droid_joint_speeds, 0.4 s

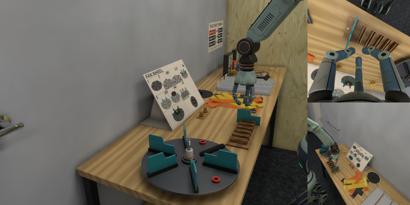R joints 21 2 133 5 37 -100, 294 -116 130, 1 0 -100, 26 97 1, 21, tips 0 -19 146, 16 9 146, -16 9 147. Torso joints 272. Base. Camera 269 1003 529, 36 -87 -34, -93 -37 -6

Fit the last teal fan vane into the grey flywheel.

[0.24, 0.09, 0.09, 0.08, -0.16, -0.53, 0.85, 0.000, 0.000, 0.000, 0.000, 0.000, 0.000, 0.000, 0.000, 0.000, 0.000, 0.000, 0.000, 0.000]
